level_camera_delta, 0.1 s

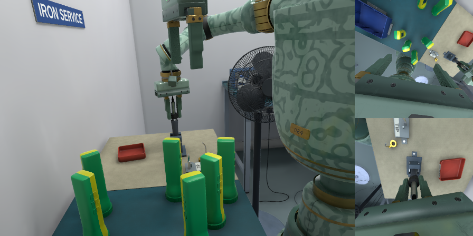R -31 254 820, 0 100 0, -95 0 -30, 26. L 12 41 484, 0 100 0, -29 0 96, 110. Base. Camera 400, -2 31 95, 100 7 0

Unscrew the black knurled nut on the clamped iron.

R500500500500478500474 L500500500 B500500500
